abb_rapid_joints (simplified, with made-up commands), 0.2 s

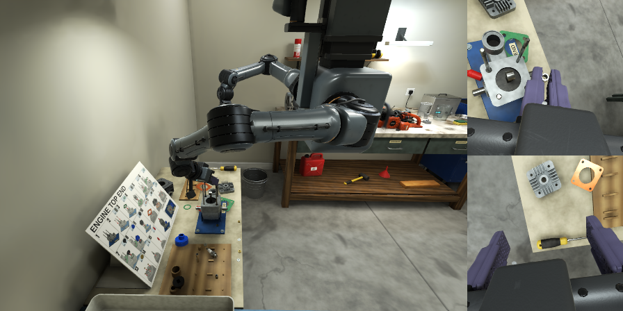R joints 124 71 -127 120 -69 17 48, 399 -325 301, 0 26 -96, 100 0 0, 94. L joints 98 23 -125 88 -33 50 52, 435 28 232, -49 -53 -69, -84 50 21, 8. Torso joints 721. Base. Camera 354 830 772, 0 -89 -46, -100 0 0
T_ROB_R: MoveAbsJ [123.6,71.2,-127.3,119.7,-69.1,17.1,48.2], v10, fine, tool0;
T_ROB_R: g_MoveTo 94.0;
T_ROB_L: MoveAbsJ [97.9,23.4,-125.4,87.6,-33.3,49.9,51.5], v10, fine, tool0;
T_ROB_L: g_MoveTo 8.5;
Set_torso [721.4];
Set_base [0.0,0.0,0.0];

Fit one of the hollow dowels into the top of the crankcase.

T_ROB_R: MoveAbsJ [123.6,71.2,-127.3,119.8,-69.2,17.1,48.3], v10, fine, tool0;
T_ROB_L: MoveAbsJ [97.9,26.1,-125.0,91.4,-31.5,45.4,49.8], v80, fine, tool0;
T_ROB_L: g_MoveTo 6.0;
Set_base [-0.1,0.1,0.0];
